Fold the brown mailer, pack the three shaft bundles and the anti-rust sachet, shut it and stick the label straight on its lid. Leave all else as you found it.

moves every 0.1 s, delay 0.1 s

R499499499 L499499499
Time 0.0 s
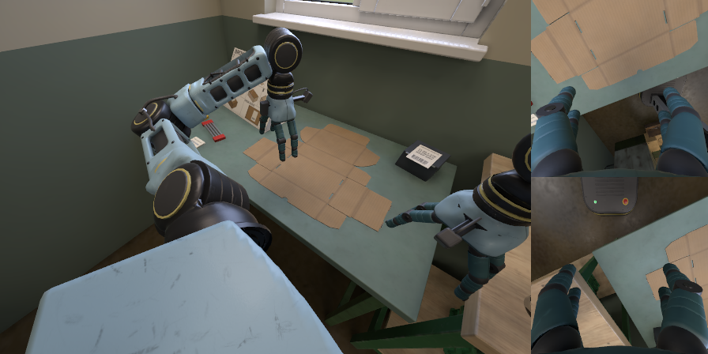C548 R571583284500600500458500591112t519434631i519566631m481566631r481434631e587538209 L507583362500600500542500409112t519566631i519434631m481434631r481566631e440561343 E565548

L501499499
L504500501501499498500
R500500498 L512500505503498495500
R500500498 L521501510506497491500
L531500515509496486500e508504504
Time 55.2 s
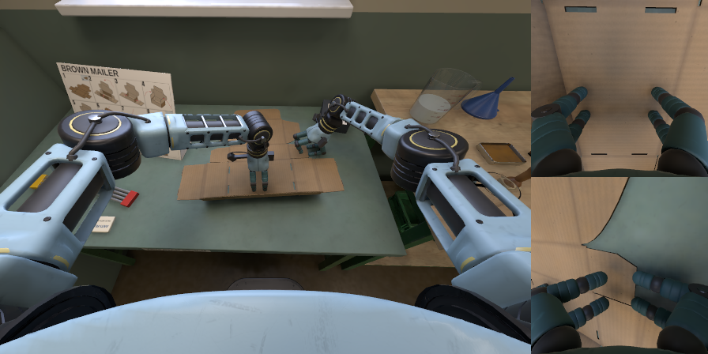C557 R534644373457590498590543506027t519479609i519522610m481522609r481479609e570569304 L492641343499600501494499600084t519550631i519450631m481449631r481550631e430561306 E500557

R496497500 Lr500499500
R495496499 Li500501501
R495495499i500496499m500497500
R495494499i500495498m500496499 Lt499501500
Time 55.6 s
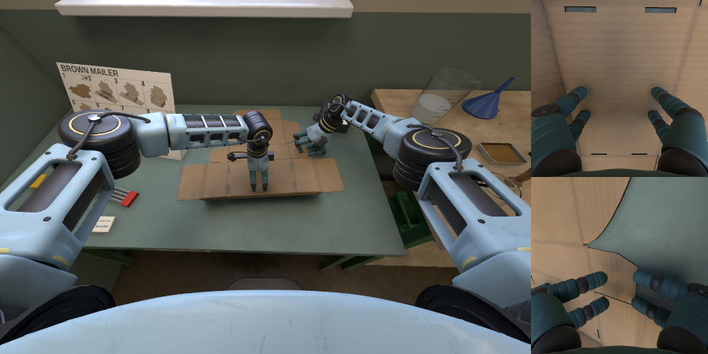C557 R534643373457590498590543506028t519479609i519523611m481523611r481479609e571568303 L492641343500600501494499600084t519550631i519449631m481449631r481550631e430561306 E500557

R495493499m500495498 Lm500503501
R494493499i500494497
R494492499
R493492499i500493496m500494497
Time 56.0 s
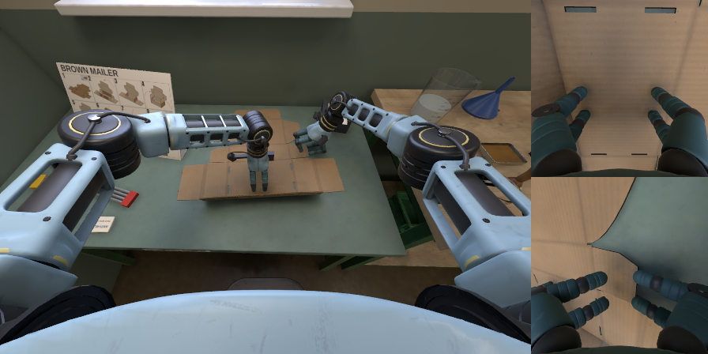C557 R534641373457590498590543506027t519479609i519523611m481523611r481479609e573566303 L492641343499600500494500600084t519550631i519450631m481449631r481550631e430561306 E500557

R492492499 Lm500503501
R490490499 Lt499502500
R487487499i500494497m500495498 Lm500504501
R482483498i500494497
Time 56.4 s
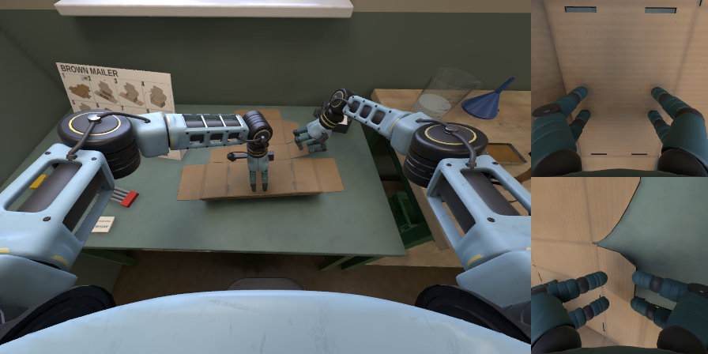C557 R533638373457590498590543506026t519479609i519521609m481521609r481479609e574564303 L492641343499600500494500600084t518550631i519450631m481449631r481550631e430561306 E500557

R477480498i500494498m500495499 Li500502501
R477483498 Lt500501500
R481490498i500496500m500497501
Ri500499502m500500503 Lr500498501
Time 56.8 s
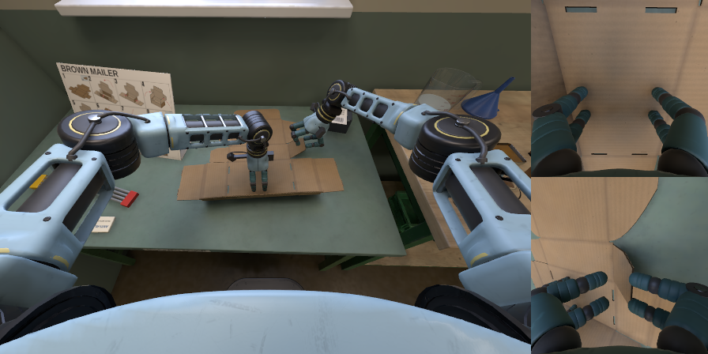C557 R529632373457590498590543506021t519479609i519516606m481516605r481479609e574561304 L492641343500600500494500600084t518551631i519450631m481450631r481551631e430561306 E500557

Ri500501503m500502504
Ri500503504m500504505
Ri500504505m500506506
R495503499i500506505m500507506
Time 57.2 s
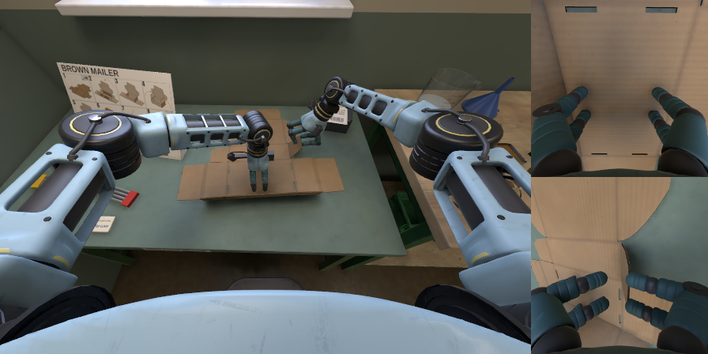C557 R527630373457590498590543506019t519479609i519515606m481515605r481479609e574560304 L492641343500600500494500600084t518551631i519450631m481450631r481551631e430561306 E500557

R488500498i500506505m500508507 Lr500497501
R480497498i500506505m500508506 Li500501500
R472496497i500506505m500508506e488495505
R468499497 Lt500500501
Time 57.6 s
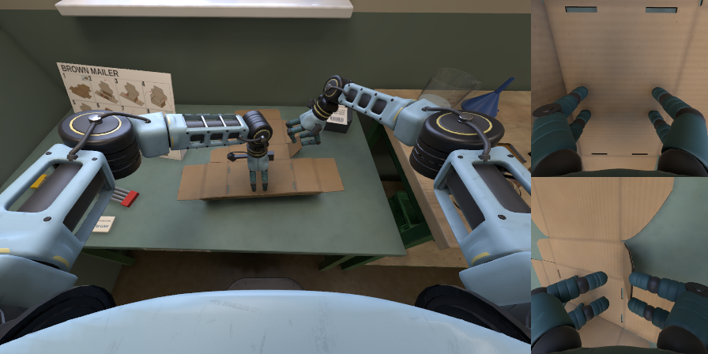C557 R524628373457590498590543506023t519479609i519519608m481518607r481479609e573559305 L492641343500600500494500600084t518551631i519450631m481450631r481551631e430561306 E500557

R466508495499500499500i500506505m500508506
R466519493500500496500 Lt500499500
R467527489500500493500i500507505m500509507
R469534485500500491500i500510507m500512508 Li500500501r500496500
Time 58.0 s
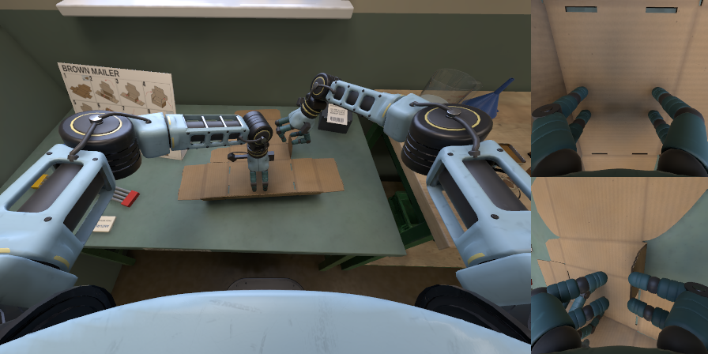C557 R515629372460592498591540506021t519479609i519517607m481517607r481479609e567559306 L493641343500600500494500600084t518551631i519450631m481450631r481551631e431561306 E500557

R471529486501500489500i500506503m500503501
R475527486501500487500m500497497
R483520490501500490500i500500499m500495496 Li500502501m500505501
R492510494501500494500i500499499
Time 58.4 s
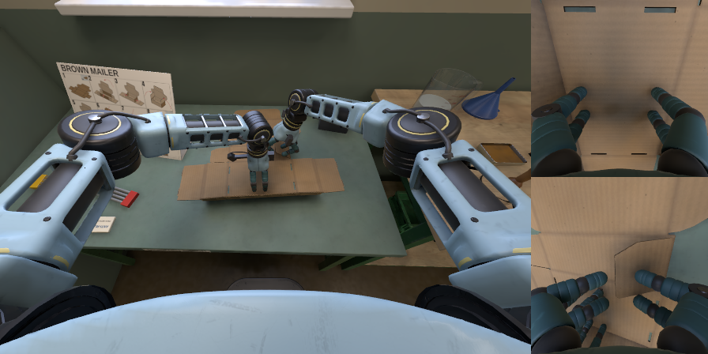C557 R506640366473596498596527506030t519479609i519526612m481523611r481479609e559561306 L493641343500600500494500600084t518550631i519449631m481449631r481550631e431561306 E500557

R505495497500500496500i500497499 Lm500505501
R515485498500500494500i500497498 Lm500505501r500497501
R525480499499500491500i500497498
R532481501497499489500i500497498
